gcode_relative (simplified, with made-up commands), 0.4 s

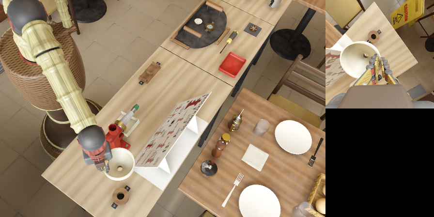R 711 -83 224, 1 0 -100, -37 -93 0, 6. Base. Camera 1095 -172 1328, -35 35 -87, 63 77 5

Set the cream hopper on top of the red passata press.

G91 G1 X-46.4 Y44.8 Z82.0 A0.0 B-0.1 C36.0 S0.0
